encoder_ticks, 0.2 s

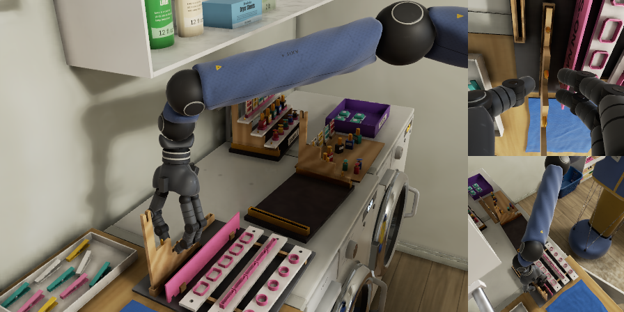R joints 96 -12 -124 36 -60 43 -33, 988 213 100, -6 26 -96, -100 -3 5, 28, tips 0 -26 176, 15 24 178, -15 25 178. Torso joints 737. Camera 431 815 720, 48 -75 -46, -85 -53 -4
3139,1917,639,2459,1369,2532,1673,28,0,-26,176,15,24,178,-15,25,178,737

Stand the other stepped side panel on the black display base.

3134,1926,651,2473,1376,2507,1682,22,0,-20,175,15,19,177,-15,21,177,737
